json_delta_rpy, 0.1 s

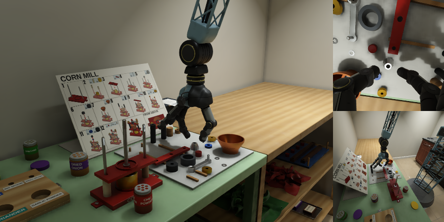R 604 -391 63, 0 0 -100, 97 -25 0, 38, tips 0 -31 176, 30 125 157, 0 29 178, -30 125 157. Camera 320 546 431, 37 -89 -28, -92 -38 -1

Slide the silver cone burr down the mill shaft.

{"arm": {"position": {"x": 0.1, "y": 0.0, "z": -9.0}}}
